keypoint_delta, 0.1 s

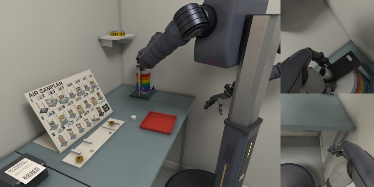R 477 585 1066, -25 93 -28, -59 8 80, 96, tips 15 -12 123, 21 106 124, 4 106 125, -13 107 122, -28 104 102. L 22 329 1316, -6 100 0, 89 6 -45, 37, tips 16 -21 124, 24 -72 125, 6 -72 125, -10 -43 56, -22 -42 50. Camera 572, 0 40 92, 100 1 0

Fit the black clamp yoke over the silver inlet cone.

R500500500t500500500i500500500m500500500r500500500 L500501500487498507513500494t501483496i499508498m500509498r500501500l501500500
